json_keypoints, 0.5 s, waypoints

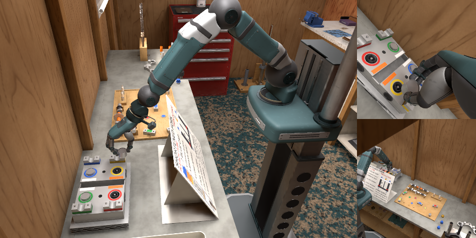R 663 127 179, 0 0 -100, 98 18 0, 25, tips 16 25 124, 24 65 125, 7 66 125. Base. Camera 533 873 846, -8 -81 -58, -100 9 2
{"arm": {"points": [663.0, 127.1, 299.0, 640.4, 122.7, 179.0, 685.0, 131.1, 178.9], "thumb": [15.6, 25.2, 124.2], "index": [24.1, 65.1, 125.2], "middle": [6.6, 66.1, 125.3]}, "base": [0.0, 0.0, 0.000]}

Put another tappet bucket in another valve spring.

{"arm": {"points": [684.5, 243.1, 252.9, 670.6, 237.7, 132.8, 699.2, 248.1, 132.9], "thumb": [16.5, 37.9, 121.2], "index": [22.9, 58.2, 123.3], "middle": [5.6, 59.5, 122.3]}, "base": [0.0, 0.0, 0.001]}
